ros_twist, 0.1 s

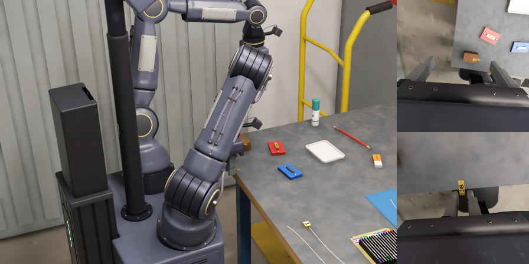R 300 76 8, 0 0 -100, -8 -100 0, 16. L 462 227 211, 0 0 -100, 0 -100 0, 110. Camera -431 -1460 1108, 33 80 -49, 91 -40 -4

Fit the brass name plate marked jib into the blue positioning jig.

right_twist: {linear: {x: 0.000, y: 0.000, z: 0.000}, angular: {x: 0.00, y: 0.00, z: 0.00}}
right_gripper: {position: 0.000}
left_twist: {linear: {x: 0.000, y: 0.000, z: 0.000}, angular: {x: 0.00, y: 0.00, z: 0.00}}
left_gripper: {position: 0.110}
